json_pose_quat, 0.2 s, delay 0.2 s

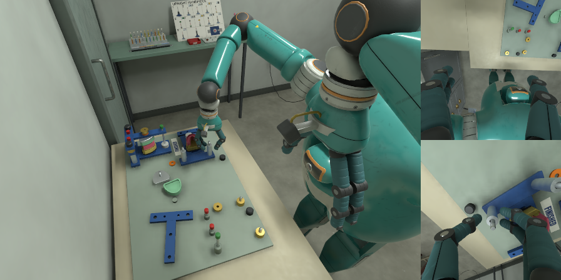R 374 -327 70, 0 0 -100, 88 -48 0, 31, tips 0 -25 146, 12 23 147, -12 23 147. L 343 146 406, 0 0 -100, 0 -100 0, 126, tips 0 75 145, 12 -74 147, -12 -74 147. Base. Camera 565 336 707, -21 -72 -66, -95 30 -2
{"right": {"position": [0.374, -0.327, 0.070], "rotation": [0.000, 0.861, 0.509, 0.002], "gripper": 0.031, "thumb": [0.000, -0.025, 0.146], "index": [0.012, 0.023, 0.147], "middle": [-0.012, 0.023, 0.147]}, "left": {"position": [0.343, 0.146, 0.406], "rotation": [0.001, 1.000, 0.001, 0.001], "gripper": 0.126, "thumb": [0.000, 0.075, 0.145], "index": [0.012, -0.074, 0.147], "middle": [-0.012, -0.074, 0.147]}, "base": [0.000, 0.000, 0.000]}

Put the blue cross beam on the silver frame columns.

{"right": {"position": [0.374, -0.327, 0.091], "index": [0.012, 0.024, 0.147], "middle": [-0.012, 0.024, 0.147]}, "left": {"position": [0.342, 0.146, 0.406]}}
